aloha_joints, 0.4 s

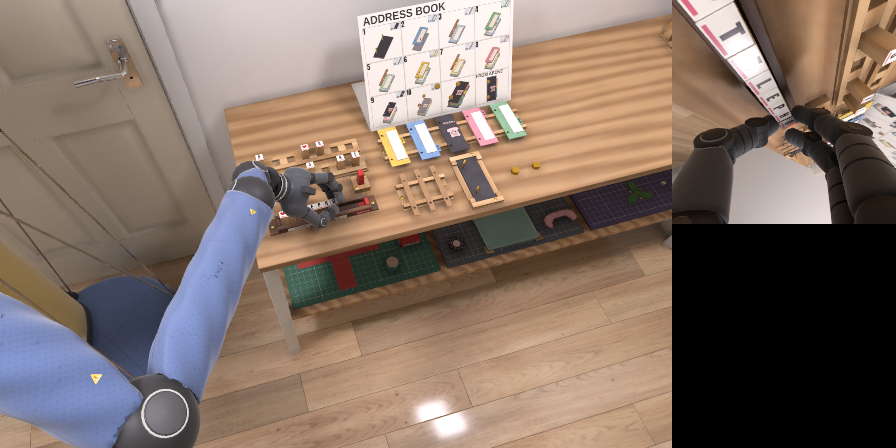R joints 53 36 -90 104 -23 -58 48, 787 -43 58, 65 13 -75, 27 88 39, 9, tips 0 -16 176, 15 18 179, -15 12 176. Torso joints 907. Base. Camera 667 -684 1067, 10 50 -86, 98 -22 -2
[0.921, 0.627, -1.566, 1.809, -0.396, -1.013, 0.839, 0.06, 0.000, -0.016, 0.176, 0.015, 0.018, 0.179, -0.015, 0.012, 0.176, 0.907, 0.000, 0.000, 0.000]

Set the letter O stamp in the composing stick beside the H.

[0.919, 0.634, -1.522, 1.837, -0.467, -1.029, 0.875, 0.20, 0.000, -0.028, 0.177, 0.015, 0.027, 0.178, -0.015, 0.025, 0.178, 0.907, 0.000, 0.000, 0.000]
